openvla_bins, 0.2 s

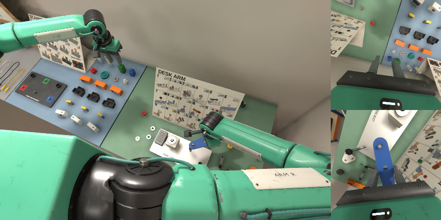R 191 138 831, 11 42 90, -30 -85 44, 43. L -235 -231 856, 11 42 90, -95 -23 22, 37. Base. Camera 968, -11 -42 -90

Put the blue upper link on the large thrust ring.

90 125 134 133 148 171 76 128 128 128 128 128 128 85 128 128 128
